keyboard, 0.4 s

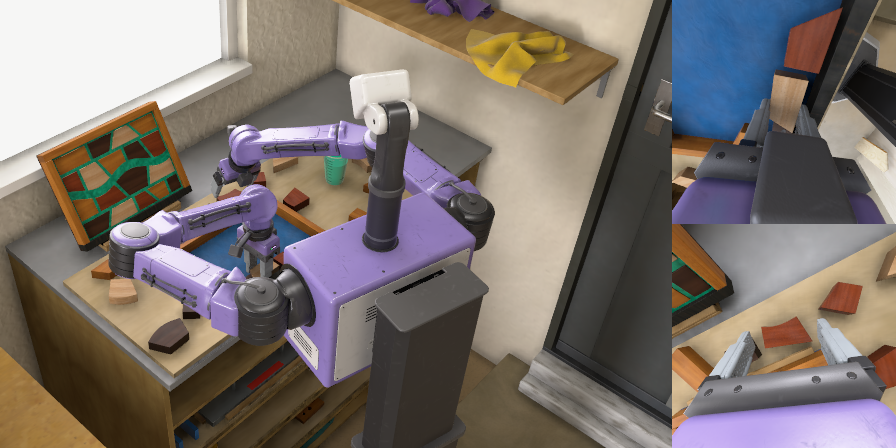R -199 1380 1730, -23 90 37, 84 0 54, 88. L -111 1410 1447, 0 100 0, 75 0 -66, 38. Base. Camera 1457, 3 65 76, 100 -5 0

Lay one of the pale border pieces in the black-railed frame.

L> z15
